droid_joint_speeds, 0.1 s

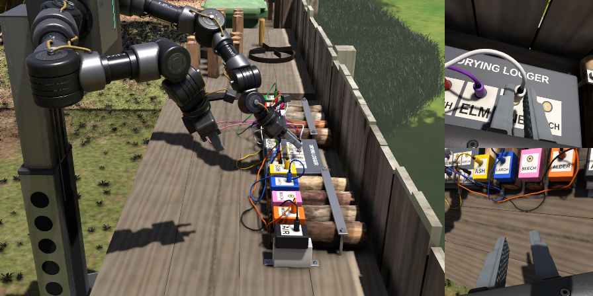R joints 70 78 -69 115 -62 5 -69, 478 -401 1145, 33 41 -85, 33 -89 -30, 27. L joints 76 -6 -125 54 -33 -36 -29, 724 16 959, 74 0 -67, 1 -100 1, 13. Torso joints 918. Base. Camera 537 -1652 1701, -3 91 -42, 100 4 0

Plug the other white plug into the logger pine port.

[0.00, 0.00, 0.00, 0.00, 0.00, 0.00, 0.00, 0.76, -0.07, -0.01, 0.04, -0.10, 0.06, 0.01, -0.11, 1.00, 0.000, 0.000, 0.000, 0.00]
